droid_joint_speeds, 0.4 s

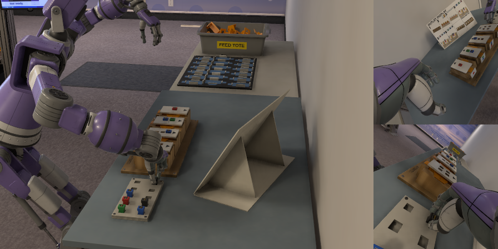R joints 102 79 -98 85 138 -59 -94, 432 -370 34, 3 10 -99, 23 97 11, 15, tips 15 32 125, 24 61 126, 6 62 126, -10 41 66. L joints 87 87 -29 108 109 -83 -16, 425 358 317, 0 0 -100, -77 64 0, 48, tips 15 -15 125, 24 -78 125, 6 -79 125, -10 -40 67. Torso joints 404. Base. Camera 441 -1828 843, 6 92 -39, 100 -7 0

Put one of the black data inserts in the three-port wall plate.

[0.11, 0.09, 0.09, 0.11, -0.10, -0.12, 0.18, 1.00, 0.002, 0.027, -0.008, -0.002, -0.010, -0.003, 0.000, -0.005, -0.004, 0.000, 0.000, -0.006, 0.00, 0.00, 0.00, 0.00, 0.00, 0.00, 0.00, 0.50, 0.000, 0.000, 0.000, 0.000, 0.000, 0.000, 0.000, 0.000, 0.000, 0.000, 0.000, 0.000, 0.000, 0.000, 0.000, 0.000]
